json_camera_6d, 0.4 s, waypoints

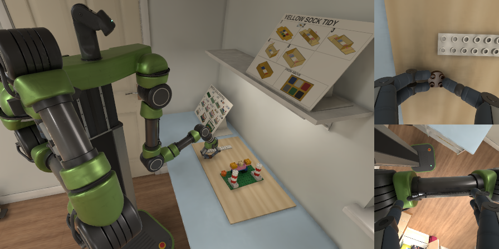R -311 49 480, -2 84 54, 76 36 -54, 126, tips 0 -75 146, 12 74 147, -12 74 147. L 153 219 1353, -2 84 54, 97 -11 21, 19, tips 0 18 128, 12 -18 130, -12 -18 130. Base. Camera 1699, 2 -84 -54
{"right": {"position": [-0.311, 0.049, 0.480], "rotation": [0.648, -0.396, 0.651, 0.762, 0.362, -0.538], "gripper": 0.126, "thumb": [0.000, -0.075, 0.146], "index": [0.012, 0.074, 0.147], "middle": [-0.012, 0.074, 0.147]}, "left": {"position": [0.153, 0.219, 1.353], "rotation": [-0.240, -0.524, 0.817, 0.971, -0.115, 0.212], "gripper": 0.019, "thumb": [0.000, 0.018, 0.128], "index": [0.012, -0.018, 0.130], "middle": [-0.012, -0.018, 0.130]}, "base": [0.000, 0.000, 0.000]}

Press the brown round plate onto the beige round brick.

{"right": {"position": [-0.312, 0.049, 0.480], "rotation": [0.648, -0.397, 0.650, 0.762, 0.361, -0.538], "gripper": 0.126, "thumb": [0.000, -0.075, 0.146], "index": [0.012, 0.074, 0.147], "middle": [-0.012, 0.074, 0.147]}, "left": {"position": [0.153, 0.218, 1.352], "rotation": [-0.228, -0.528, 0.818, 0.973, -0.105, 0.204], "gripper": 0.016, "thumb": [0.000, 0.016, 0.127], "index": [0.012, -0.016, 0.130], "middle": [-0.012, -0.016, 0.129]}, "base": [0.000, 0.000, -0.001]}
